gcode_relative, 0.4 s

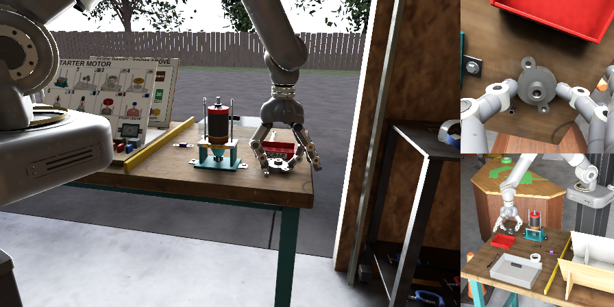R 571 -218 25, 0 0 -100, 59 -81 0, 51, tips 0 -39 175, 30 99 175, 0 36 177, -30 99 175. Base. Camera -167 -529 329, 79 50 -34, 54 -84 1

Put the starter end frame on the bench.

G91 G1 X0.2 Y-0.5 Z-0.8 A0.0 B0.0 C0.0 S61.2
M100 (thumb) 0.0 -15.5 2.1
M100 (middle) 0.0 18.9 3.4
